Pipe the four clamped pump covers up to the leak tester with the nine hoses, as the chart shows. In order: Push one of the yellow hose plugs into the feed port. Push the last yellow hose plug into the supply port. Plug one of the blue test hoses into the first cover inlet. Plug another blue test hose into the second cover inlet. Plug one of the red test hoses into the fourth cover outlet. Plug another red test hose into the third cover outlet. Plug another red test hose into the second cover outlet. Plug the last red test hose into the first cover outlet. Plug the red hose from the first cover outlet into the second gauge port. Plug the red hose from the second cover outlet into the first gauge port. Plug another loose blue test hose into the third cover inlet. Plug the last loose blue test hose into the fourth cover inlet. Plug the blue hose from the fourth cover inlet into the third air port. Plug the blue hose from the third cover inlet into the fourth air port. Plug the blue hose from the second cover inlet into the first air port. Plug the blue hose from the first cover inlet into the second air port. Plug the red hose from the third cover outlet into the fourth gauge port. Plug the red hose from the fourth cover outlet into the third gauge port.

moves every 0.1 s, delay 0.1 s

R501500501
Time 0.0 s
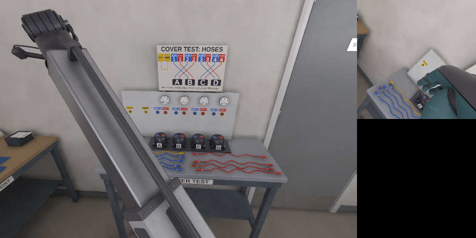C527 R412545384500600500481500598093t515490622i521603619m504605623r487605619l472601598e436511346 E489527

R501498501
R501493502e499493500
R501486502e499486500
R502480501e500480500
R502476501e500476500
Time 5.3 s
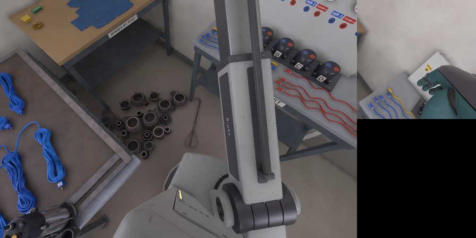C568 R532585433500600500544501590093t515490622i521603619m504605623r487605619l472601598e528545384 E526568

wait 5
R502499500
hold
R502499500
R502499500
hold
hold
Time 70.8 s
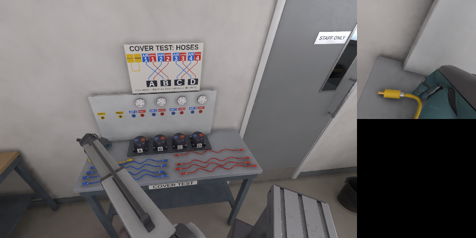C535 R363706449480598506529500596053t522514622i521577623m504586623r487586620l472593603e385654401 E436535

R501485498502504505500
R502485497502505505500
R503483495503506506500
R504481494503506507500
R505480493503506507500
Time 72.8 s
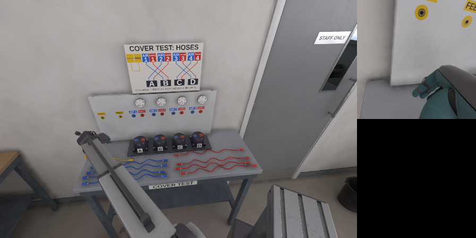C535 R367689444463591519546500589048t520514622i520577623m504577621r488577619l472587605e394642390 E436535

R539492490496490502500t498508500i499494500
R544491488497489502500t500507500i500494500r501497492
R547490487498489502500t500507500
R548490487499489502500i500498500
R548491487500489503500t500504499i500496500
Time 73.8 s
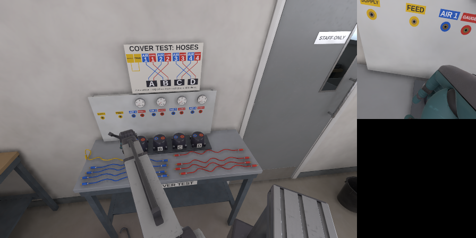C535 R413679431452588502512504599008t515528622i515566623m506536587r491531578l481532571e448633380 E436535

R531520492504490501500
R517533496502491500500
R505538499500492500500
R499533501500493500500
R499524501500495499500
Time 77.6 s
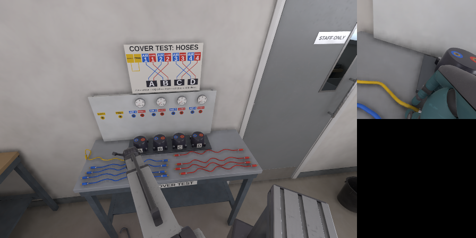C535 R412708427461592500502500600000t517537622i516563622m506536587r491531578l481532571e446656378 E436535

Rt498504500i500496499
Rt498505500i501495499
hold
Rt498505500i499503501
Rt498506499
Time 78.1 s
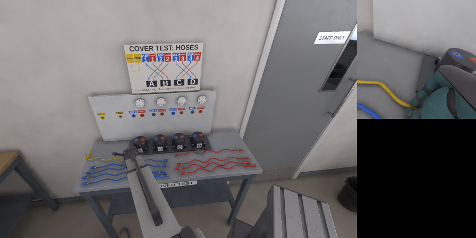C535 R412708427461592500502500600000t517540623i516560622m506537587r491531578l481532571e446656378 E436535

Rl502496499
hold
hold
Rl502499502
Rl501500502
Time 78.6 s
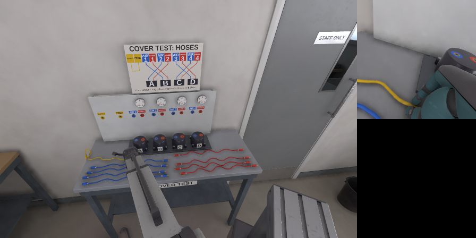C535 R412708427461592500502500600000t517542623i516563622m506537588r491531578l483528570e446656378 E436535

hold
hold
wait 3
R505494501501498500500
R511486502502497500500
R520485503501497499500
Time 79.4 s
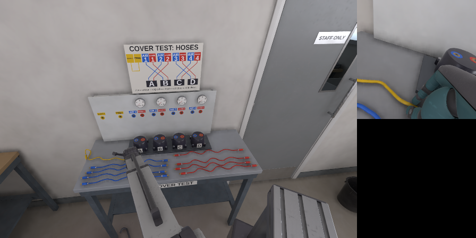C535 R413707427461592500501500600000t517543623i516563622m506537587r491532579l483528571e447656378 E436535

R527489504
R532495505499498499500
R534498506
R534500506499499499500
R534500505500499498500
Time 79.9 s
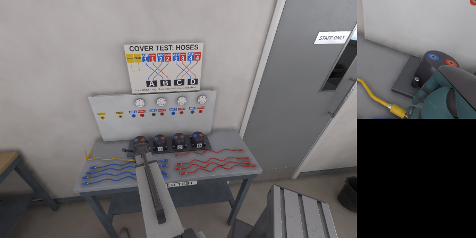C535 R425702428462592499497500600000t517543623i516563622m506537587r491532579l483528571e459651379 E436535

R534500505500499499500
R534500505500499499500
R534500506500499499500
R533500506500498499500
R534501505
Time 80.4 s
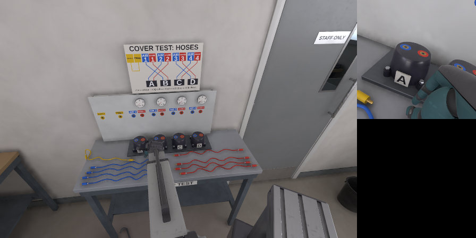C535 R446702432463593498495500600000t517543623i516563622m506537587r491532579l483528571e474651381 E436535

R533502505501499500500
R530505505501498500500
R525509504500497500500
R516513503499497500500
R507514502499497500500
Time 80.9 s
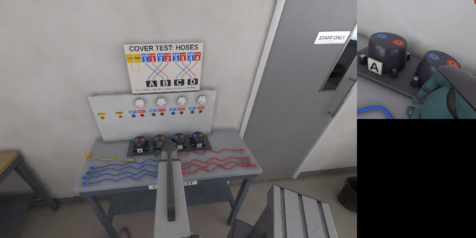C535 R462704434463593497490499600000t517543623i516563622m506537587r491532579l483528571e489653384 E436535

R501509501
hold
hold
hold
R499491500500501499500t497490499i500498500l500503500
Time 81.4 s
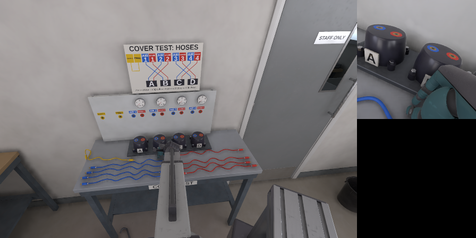C535 R464708435463593496488500599000t517543623i516563622m506537587r491532579l483528571e491656386 E436535

R497481499501503499500t497484498i500501500
R488476497502505500500t498487499i500502500
R477476495501505500500t500494500
R465484494500504500500l500501500
R455491492499502500500
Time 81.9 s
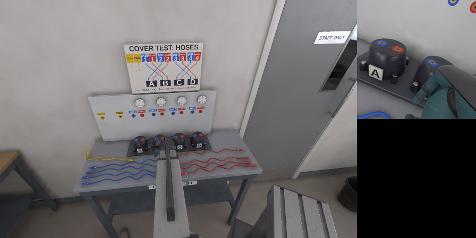C535 R460699434463593499494498600006t515530622i516564623m506536587r491532579l482530571e486648382 E436535

R451496491499501500500l500501500
R450496491499501500500l500501500
R450497491500501500500
R450497491500501501500l500501501
R454499491501502501500
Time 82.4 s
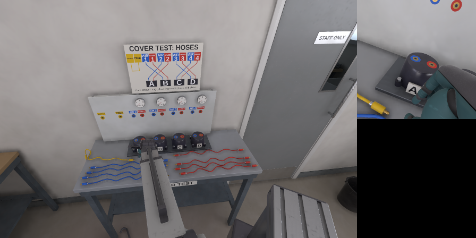C535 R433696428464593499497500600005t515530622i516565623m506536587r491532578l482532570e466645378 E436535

R459501492501502501500
R470506495500502501500
R481510497499502501500
R491508499499502500500
hold
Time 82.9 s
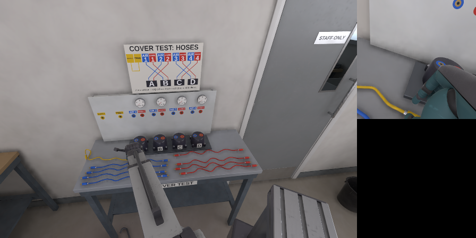C535 R417698425463593501501500600005t515530622i516565623m506536587r491532578l482532571e450647375 E436535

hold
hold
R493507503
R486514506
R485518506
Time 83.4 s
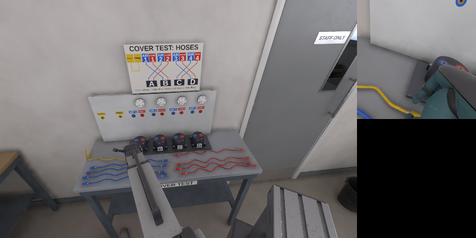C535 R415700426463593501502500600005t515530622i516565623m506536587r491532578l482532571e449649376 E436535

R488517504
R494515502
R498513501
R499508501
hold
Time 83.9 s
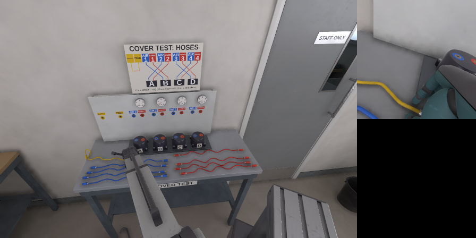C535 R412708427463593501502500600005t516531622i516565623m506536587r491532578l482532571e445656378 E436535

R499502500t499500500
hold
Ri503496499
Rt499499500i504489498
Rt500512499i503489498
Rt502518496i502488496
Ri502495498
